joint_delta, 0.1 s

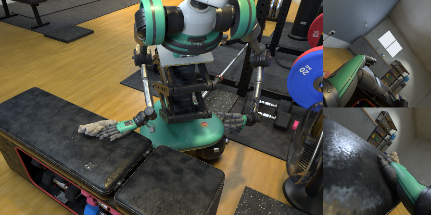R joints -17 0 2 105 -70 -70 111, 276 -412 405, 7 -46 -89, 13 -88 47, 30, tips 55 104 74, 26 143 97, 4 155 100, -17 145 97, -40 123 85. L joints 15 40 -39 85 -8 62 113, 388 77 568, -21 -96 17, -95 16 -29, 96, tips 15 12 123, 21 -106 124, 4 -106 125, -13 -107 122, -28 -104 102. Torso joints 57. Camera 1169 -402 1268, -78 19 -59, 23 97 1

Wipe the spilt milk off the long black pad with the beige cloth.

R466477496503490490550497t500500500i499499501m498495505r494490510l500499501 L499502501505500497499500
